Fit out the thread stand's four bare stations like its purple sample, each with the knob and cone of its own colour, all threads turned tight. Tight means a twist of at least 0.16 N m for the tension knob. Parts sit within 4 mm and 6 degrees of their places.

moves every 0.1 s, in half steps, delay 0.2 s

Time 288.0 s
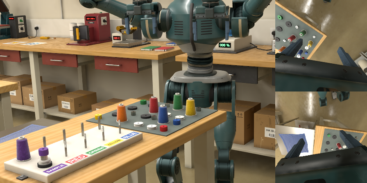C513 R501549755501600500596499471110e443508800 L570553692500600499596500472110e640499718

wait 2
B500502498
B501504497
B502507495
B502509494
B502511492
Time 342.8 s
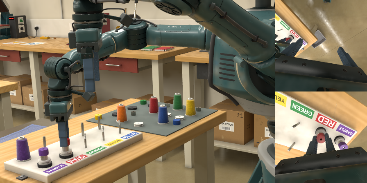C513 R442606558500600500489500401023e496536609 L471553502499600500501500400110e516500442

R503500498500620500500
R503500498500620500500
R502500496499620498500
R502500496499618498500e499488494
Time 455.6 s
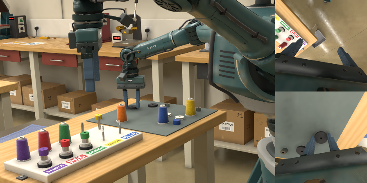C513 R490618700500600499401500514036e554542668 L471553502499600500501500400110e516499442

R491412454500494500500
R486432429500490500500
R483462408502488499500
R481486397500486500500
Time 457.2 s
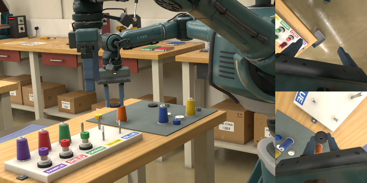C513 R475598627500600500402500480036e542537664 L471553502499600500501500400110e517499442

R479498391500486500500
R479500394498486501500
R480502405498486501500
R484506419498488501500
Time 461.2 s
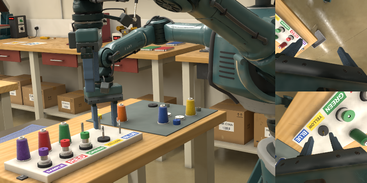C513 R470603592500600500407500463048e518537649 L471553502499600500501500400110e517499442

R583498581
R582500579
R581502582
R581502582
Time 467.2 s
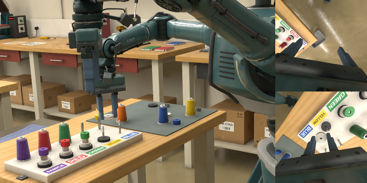C513 R470599593501600500407501463033e519535649 L471553502499600500501500400110e517499442

hold
hold
hold
R501502502
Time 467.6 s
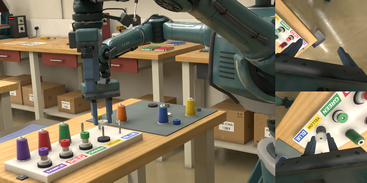C513 R467602590500600500407500463033e516536646 L471553502499600500501500400110e517499442

R499506503
R501510502
R500510500
R500510500
R500508500
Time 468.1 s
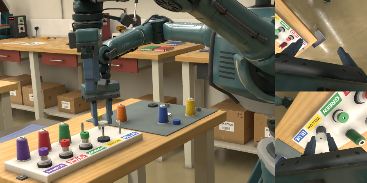C513 R468603590500600500407500463033e516537646 L471553502499600500501500400110e517499442

R500506500
hold
hold
hold
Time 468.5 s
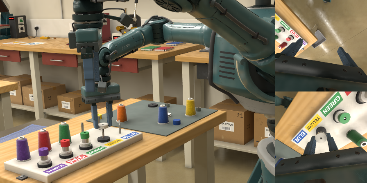C513 R467604590500600500407500463033e516537646 L471553502499600500501500400110e517499442

R500510500
R500522500
R500532500
R500532500
R502528499
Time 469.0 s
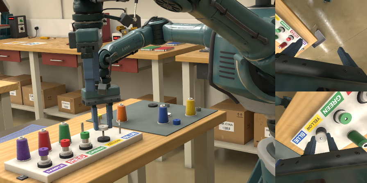C513 R467608590500600500407500463033e515539646 L471553502499600500501500400110e517499442

R500520500
R500512500
R500506500500500500510
R500502500500500500509
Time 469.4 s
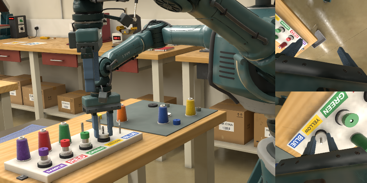C513 R467612590500600500407500463033e515541645 L471553502499600500501500400110e517499442

hold
hold
hold
hold
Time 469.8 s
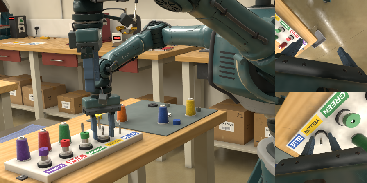C513 R467613590500600500407500463042e515541645 L471553502499600500501500400110e517499442

R500482500
R503462501e505478504
R513438513e515464514
R526428529500500500497e536466532
R549446550
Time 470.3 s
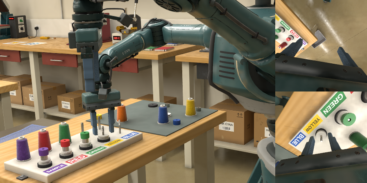C513 R468608590500600500407500463042e515539646 L471553502499600500501500400110e517499442

R567476570
R576494581
R577500582502500499497
R579502581
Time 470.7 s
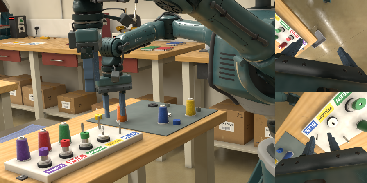C513 R481599604500600499407500463039e532536659 L471553502499600500501500400110e517499442

R579502581
R577500582
R576500581500500500496
R577500582
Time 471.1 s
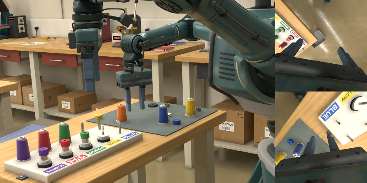C513 R495599619500600500407500463036e549538667 L471553502499600500501500400110e517499442

R579500581
R579500581501502497500
R577500582502502499497
R577502582
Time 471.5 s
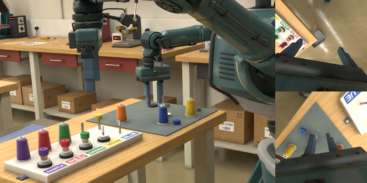C513 R512599636500600499407499463032e575543670 L471553502499600500501500400110e517499442

R577502582e607516464
R577500582e597518459
R577500582e586514456
R577502582e572508457
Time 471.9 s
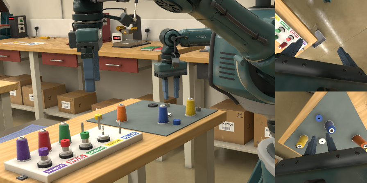C513 R528599653500600499407499464029e600546664 L471553502499600500501500400110e517499442

R579502581501502497500e566504458
R576504581e552504462
R573512575
R554534556
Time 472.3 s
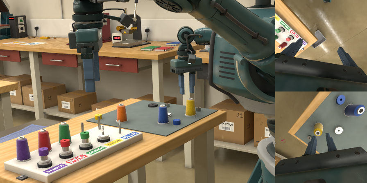C513 R545600669500600499407500464029e616548655 L471553502499600500501500400110e517499442

R536556537
R516552519e506510494
R504536507e499514498
R498518501e500506500
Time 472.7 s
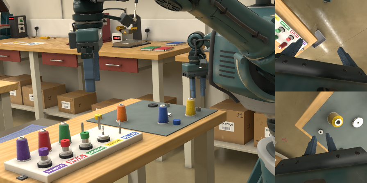C513 R555608680501600499406500465029e623548650 L471553502499600500501500400110e516498442

hold
hold
hold
R499510498
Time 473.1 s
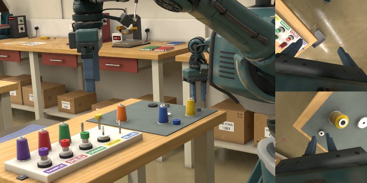C513 R555611680501600499406500465029e623550650 L471553502499600500501500400110e517499442

R499524498
R497534499
R498536501e496514500
R498528501e497514499
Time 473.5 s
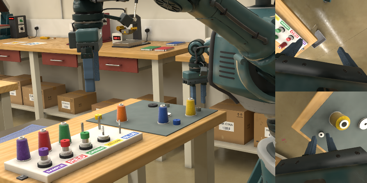C513 R555614680501600499406500465029e622550650 L471553502499600500501500400110e517499442

R500520500
R500512500
R500506500
hold
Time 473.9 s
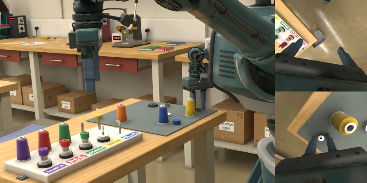C513 R555620680501600499406500465029e622552650 L471553502499600500501500400110e516498442

hold
R500500500500500500471
hold
hold
hold
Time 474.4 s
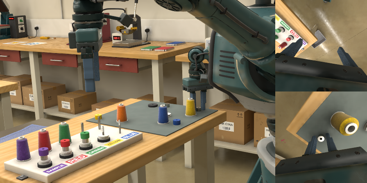C513 R555620680501600499406500465029e622552650 L471553502499600500501500400110e516498442

hold
hold
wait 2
R500484500
R499462498
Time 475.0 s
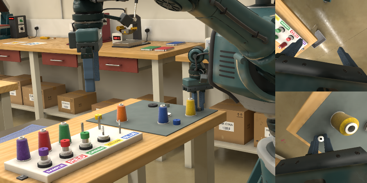C513 R555620680501600499406500465017e622552650 L471553502499600500501500400110e516498442

R498428497e510484497
R495408491e504484500
R477414474e495488508
R455438452e479492519
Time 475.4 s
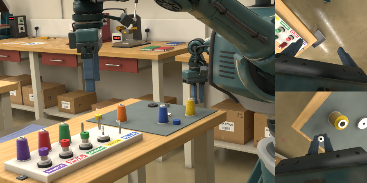C513 R554610680500600500407500465017e622550650 L471553502499600500501500400110e517499442

R435466434e465498530
R426488423
R423500418
R423500418498498501500
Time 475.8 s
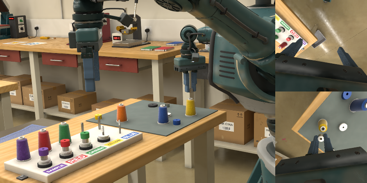C513 R544599669501600500407501465017e618548654 L471553502499600500501500400110e517498442

R423500418e421494543
R421500419e408496541
R421500419
R421498419
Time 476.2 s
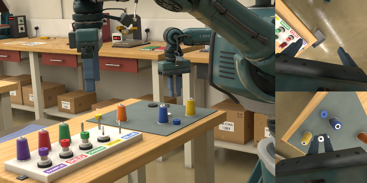C513 R528599652501600500407501464017e604546663 L471553502499600500501500400110e517499442

R423500418
R423500418
R423500418
R421500419
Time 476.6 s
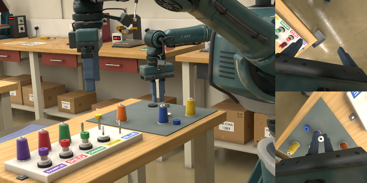C513 R511598635501600500407501464017e581543669 L471553502499600500501500400110e517499442

R421498419
R421498419499498503500e382476470
R424500419e386480461
R424498419e389482450
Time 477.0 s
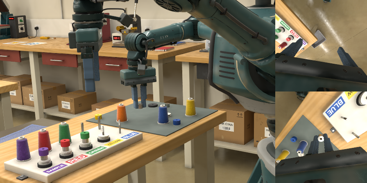C513 R495598619501600500407501464017e554539668 L471553502499600500501500400110e517499442

R423500418
R422500420
R430502425
R441504435
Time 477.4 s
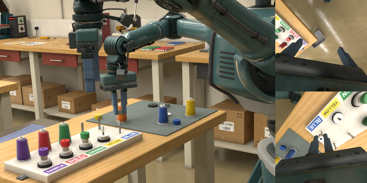C513 R479598602500600500407500463017e531535658 L471553502499600500501500400110e517499442

R459512459500500500500
R480520482
R494516494
hold
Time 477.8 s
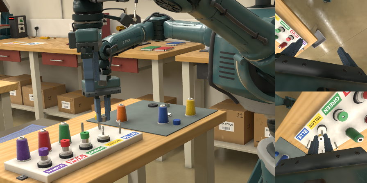C513 R468600590501600500407501463017e516535647 L471553502499600500501500400110e517499442

R500500500
hold
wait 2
R501504502
R499508503
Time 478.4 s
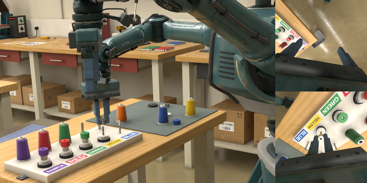C513 R467601590500600500407500463017e516536646 L471553502499600500501500400110e517499442

R499510503
R500510500
R500510500
R500510500
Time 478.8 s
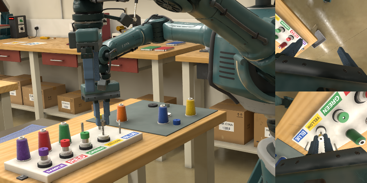C513 R467603590500600500407500463017e516536646 L471553502499600500501500400110e517499442

hold
hold
hold
R500510500
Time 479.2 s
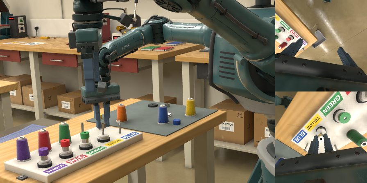C513 R467604590500600500407500463017e515537646 L471553502499600500501500400110e517499442

R500520500
R500528500
R500526500
R502518499
R499508498500500500510
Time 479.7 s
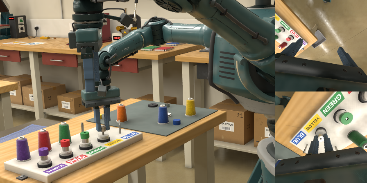C513 R467608590500600500407500463017e515538646 L471553502499600500501500400110e517499442

hold
R500500500
hold
hold
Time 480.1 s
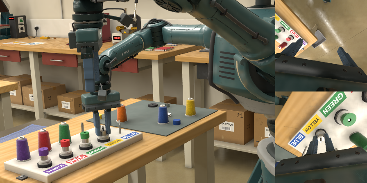C513 R467610590500600500407501463026e515539645 L471553502499600500501500400110e517499442

R500500500
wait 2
R500484500
R499466503500498500500
R497448518500490500500
R495442538500484500503
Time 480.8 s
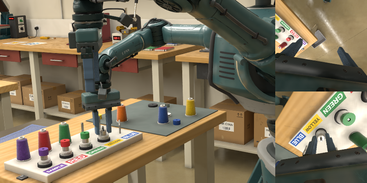C513 R467607590500600500407500463027e515538646 L471553502499600500501500400110e517499442

R492460568500480500500e536480532
R488484589500476500500
R485498604500474500500
R484500607500474500500
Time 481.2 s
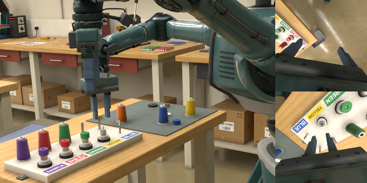C513 R466599600500600500412500452030e519535650 L471553502499600500501500400110e517499442

R484500607500474500500
R486500606500474500503
R484500607503474501500
R484500607503474501505
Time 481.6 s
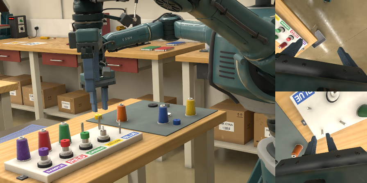C513 R463599625500600499424500435030e530536658 L471553502499600500501500400110e517499442

R486500606500474500500
R486502606500474500500e510498506
R484506607500474500500
R484512602501474502500
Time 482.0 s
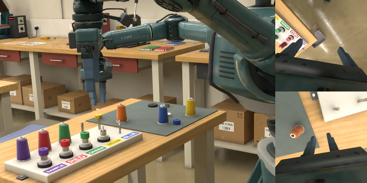C513 R461599645500600499436499423035e533537660 L471553502499600500501500400110e517499442

R487534592503474501500
R489554576503476501500
R492552549500482500500
R495534524500490500500
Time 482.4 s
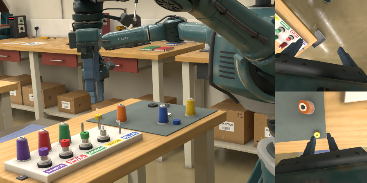C513 R458604665500600499451499413035e532538659 L471553502499600500501500400110e517499442

R497516507
hold
hold
hold
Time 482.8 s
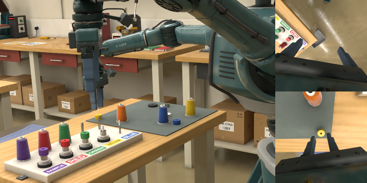C513 R457610670500600499456499410035e530542658 L471553502499600500501500400110e517499442

R502510499
R502524499
R502536499
R500536500500498500500
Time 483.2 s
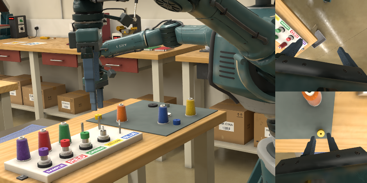C513 R457611670500600500456500410035e530542658 L471553502499600500501500400110e517499442

R500530500
R500522500
R500512500
R500506500
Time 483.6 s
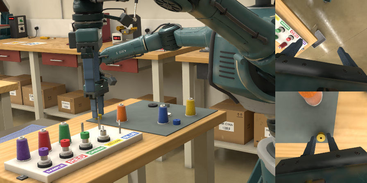C513 R457618670500600500457500410035e529545657 L471553502499600500501500400110e517499442

hold
hold
R500500500500500500465
hold
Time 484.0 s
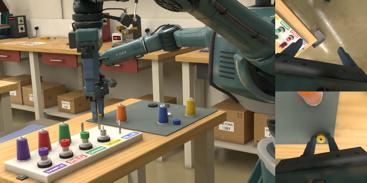C513 R457619670500600500457500410035e528545657 L471553502499600500501500400110e517499442

hold
hold
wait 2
R500484500
R499462498
